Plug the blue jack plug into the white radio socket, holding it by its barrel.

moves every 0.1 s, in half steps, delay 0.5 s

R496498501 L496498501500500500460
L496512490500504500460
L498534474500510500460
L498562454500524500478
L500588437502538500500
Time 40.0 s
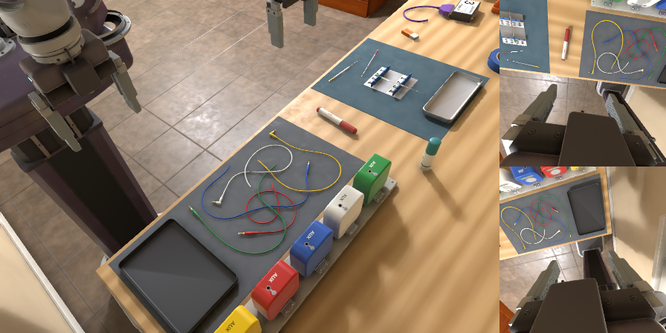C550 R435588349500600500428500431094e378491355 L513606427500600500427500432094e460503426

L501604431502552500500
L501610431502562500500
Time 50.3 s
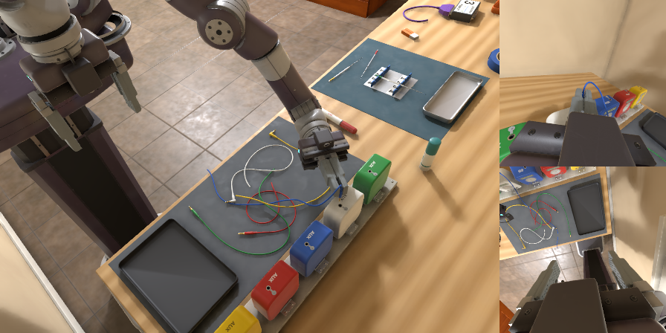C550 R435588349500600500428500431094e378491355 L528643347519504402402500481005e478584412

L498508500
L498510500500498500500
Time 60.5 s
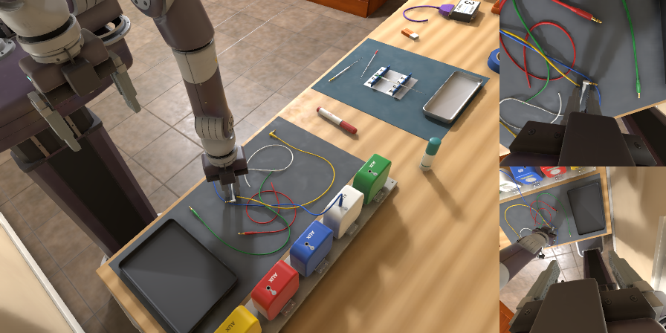C550 R435588349500600500428500431094e378491355 L469678377500600499402500483015e462551383

hold
hold
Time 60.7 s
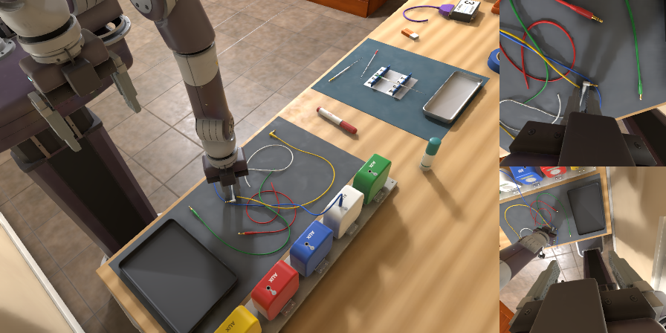C550 R435588349500600500428500431094e378491355 L469679377500600499402500483015e462552383

hold
L496498501
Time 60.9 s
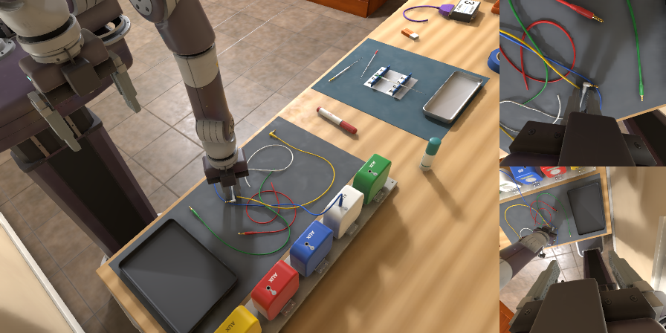C550 R435588349500600500428500431094e378491355 L469680377500600499402500483015e462553383

hold
L496498501500500500485
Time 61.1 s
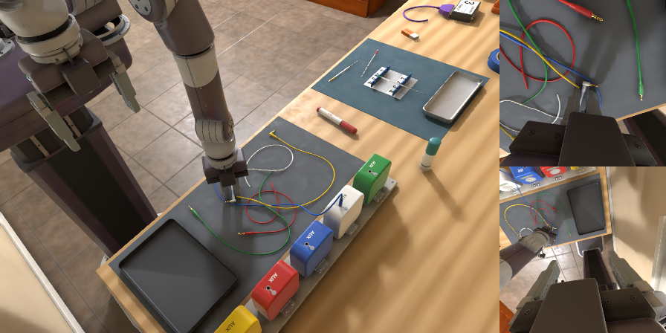C550 R435588349500600500428500431094e378491355 L469679377500600500402500483015e462553383

L498498500
hold
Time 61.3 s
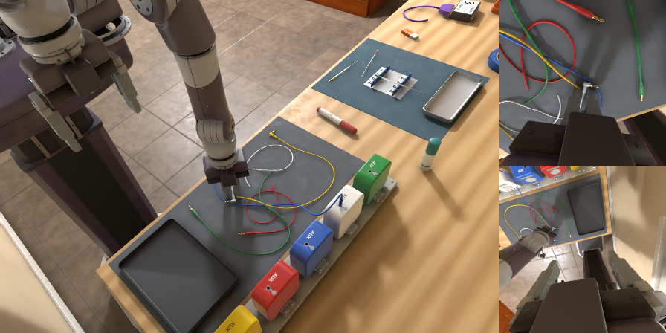C550 R435588349500600500428500431094e378491355 L469679377500600500402500483015e462553383

hold
hold
